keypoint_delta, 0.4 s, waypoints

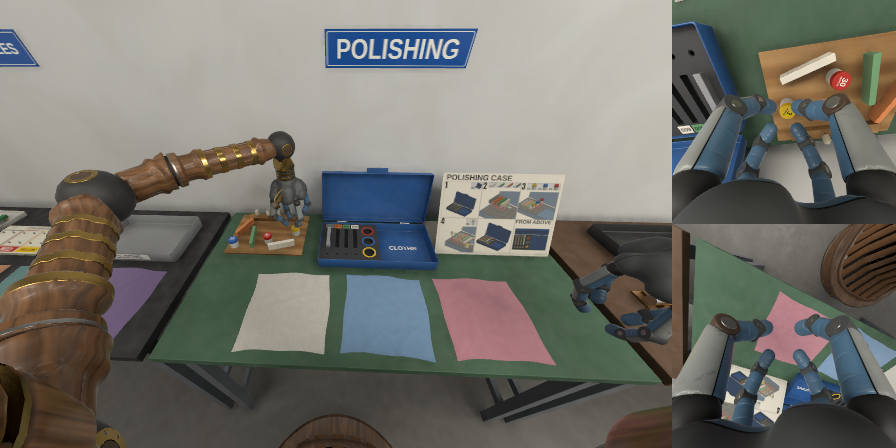R 540 426 218, 0 100 0, -93 0 38, 50, tips 0 -35 179, 34 0 179, 0 34 179, -34 0 179. L -163 546 647, 0 100 0, -82 0 -57, 36, tips 0 28 179, 28 0 179, 1 -28 179, -27 0 179. Base. Camera 1505, 0 66 75, 100 0 0

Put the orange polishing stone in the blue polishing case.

R500500500503500498495500502i500500500m500500500r500500500 L340499535499501512501501491t500500500i500500500m500501500r500500500 B500500500
